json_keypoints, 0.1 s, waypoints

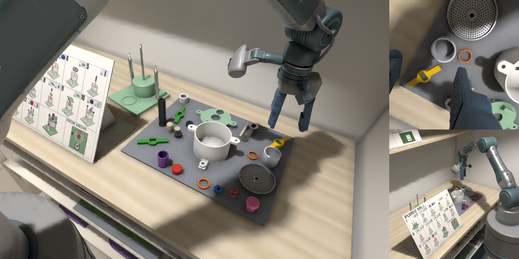R 634 -270 158, 1 -1 -100, -34 94 -1, 60. Base. Camera 113 -322 546, 64 36 -68, 54 -84 6
{"arm": {"points": [632.3, -269.6, 278.2, 647.3, -308.0, 158.6, 619.7, -232.4, 157.9]}, "base": [0.0, 0.0, 0.000]}

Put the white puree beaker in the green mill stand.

{"arm": {"points": [630.0, -269.5, 275.3, 644.9, -307.8, 155.6, 617.4, -232.1, 155.0]}, "base": [0.4, -0.8, 0.000]}
